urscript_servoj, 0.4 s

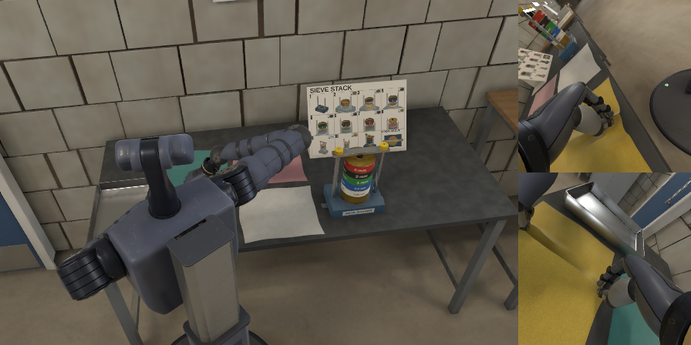R joints 57 77 -87 113 90 -31 -30, 428 -278 30, 1 2 -100, 56 83 2, 0, tips 16 38 123, 22 52 125, 6 50 123, -10 43 56, -22 41 51. L joints 44 3 -78 99 68 -72 -39, 262 -166 29, -1 -2 -100, 56 83 -2, 0, tips 16 -33 124, 23 -45 124, 5 -45 124, -10 -41 57, -22 -42 51. Torso joints 661. Base. Camera -699 284 1324, 57 -44 -69, -63 -77 -3
servoj([0.9968, 1.3390, -1.5128, 1.9678, 1.5768, -0.5469, -0.5191]) # right
rq_move(255) # right
set_thumb([0.016, 0.038, 0.123]) # right
set_index([0.022, 0.052, 0.125]) # right
set_middle([0.006, 0.050, 0.123]) # right
set_ring([-0.010, 0.043, 0.056]) # right
set_little([-0.022, 0.041, 0.051]) # right
servoj([0.7598, 0.0449, -1.3641, 1.7344, 1.1826, -1.2637, -0.6755]) # left
rq_move(255) # left
set_thumb([0.016, -0.033, 0.124]) # left
set_index([0.023, -0.045, 0.124]) # left
set_middle([0.005, -0.045, 0.124]) # left
set_ring([-0.010, -0.041, 0.057]) # left
set_little([-0.022, -0.042, 0.051]) # left
set_torso([0.661])
set_base([0.000, 0.000, 0.0000])

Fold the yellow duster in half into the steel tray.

servoj([1.0162, 1.3586, -1.4944, 1.9928, 1.5857, -0.5790, -0.5059]) # right
set_thumb([0.018, 0.056, 0.116]) # right
set_index([0.021, 0.042, 0.121]) # right
set_middle([0.005, 0.043, 0.120]) # right
set_little([-0.021, 0.041, 0.051]) # right
servoj([0.7774, 0.0413, -1.3491, 1.7604, 1.1943, -1.2871, -0.6482]) # left
set_thumb([0.017, -0.057, 0.115]) # left
set_index([0.020, -0.038, 0.120]) # left
set_middle([0.005, -0.036, 0.119]) # left
set_ring([-0.010, -0.042, 0.056]) # left
set_little([-0.021, -0.041, 0.052]) # left
set_base([0.000, 0.000, 0.0002])
